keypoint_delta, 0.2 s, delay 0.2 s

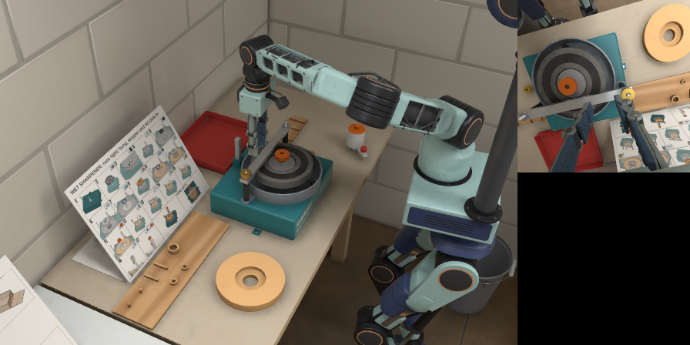R 3 1002 1312, 0 100 1, -42 1 -91, 42. Base. Camera 2032, 0 64 76, 100 -1 0

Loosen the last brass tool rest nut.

R470519457509500491489498502 B500500500
